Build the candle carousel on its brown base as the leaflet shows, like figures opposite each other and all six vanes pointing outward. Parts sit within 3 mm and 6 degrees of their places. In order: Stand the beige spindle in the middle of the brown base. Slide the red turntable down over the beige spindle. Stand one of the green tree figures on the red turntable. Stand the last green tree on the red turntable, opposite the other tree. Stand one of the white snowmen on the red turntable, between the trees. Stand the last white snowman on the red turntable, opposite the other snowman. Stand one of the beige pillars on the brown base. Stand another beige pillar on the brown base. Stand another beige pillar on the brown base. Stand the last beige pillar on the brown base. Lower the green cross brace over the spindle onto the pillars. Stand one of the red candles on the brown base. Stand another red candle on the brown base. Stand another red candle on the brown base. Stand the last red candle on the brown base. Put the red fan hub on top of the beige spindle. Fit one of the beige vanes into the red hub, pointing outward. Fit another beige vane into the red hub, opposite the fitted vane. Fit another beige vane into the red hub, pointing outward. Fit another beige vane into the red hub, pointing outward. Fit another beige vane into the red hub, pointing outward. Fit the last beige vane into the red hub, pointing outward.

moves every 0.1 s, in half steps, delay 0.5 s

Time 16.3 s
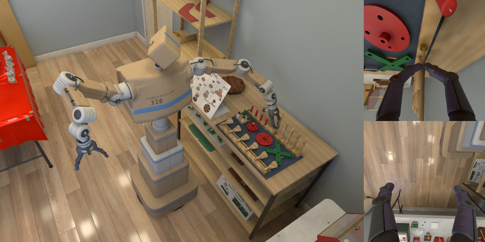C546 R393768439500600500585500552126t500426646i500574647e370687489 L671829560538585463570500572001t500507646i500488646e601744612

L494436506500498500500
L480430536500486500500
L465430572500470500500
L455440598500460500500
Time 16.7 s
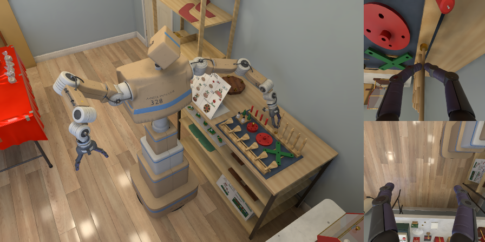C546 R393768439500600500585500552126t500426646i500574647e370687489 L671827560538585463570500572001t500507646i500488646e601743613

L449456606500456500500
L447474610500452500500e451496586
L445488614498450500500e447504580
L445502616498450500500e447506570
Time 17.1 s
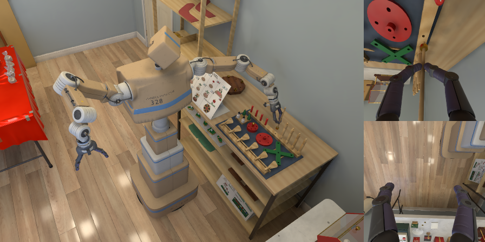C546 R393768439500600500585500552126t500426646i500574647e370687489 L669815562539585464567500574001t500507646i500488646e600738620

L445510618500450500500e448504562
L445514620500450500500
L443514620500448500500
L445512620500450500500
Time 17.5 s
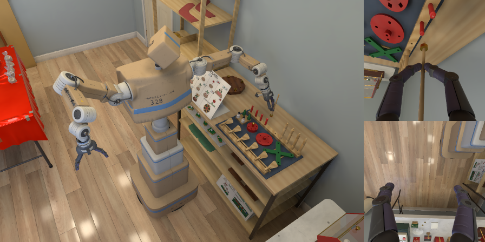C546 R393768439500600500585500552126t500426646i500574647e370687488 L660805583549584478542500591001t500507646i500488646e591735639

L445510618498450500500e444498542
L447510616498450500500e446504536
L447510618498448500500e446504530
L445510620500448500500
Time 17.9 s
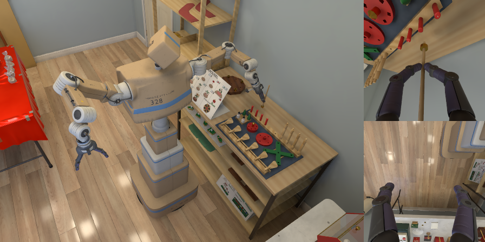C546 R393768439500600500585500552126t500426646i500574647e370687488 L649807608555583495508501600001t500507646i500488646e579736653

L447508618500450500500
L447508618500450500500e452498520
L447510618498450500500
L447512620498448500500
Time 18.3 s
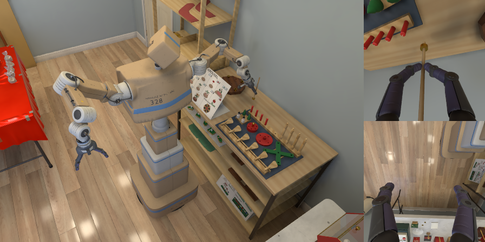C546 R393768439500600500585500552126t500426646i500574647e370687488 L638810632554583513472502596001t500507646i500488646e567736662

L447512620498450500500
L451514612500452500500e470510508
Re502502502 L455518604500456498500
L461522586500462500500
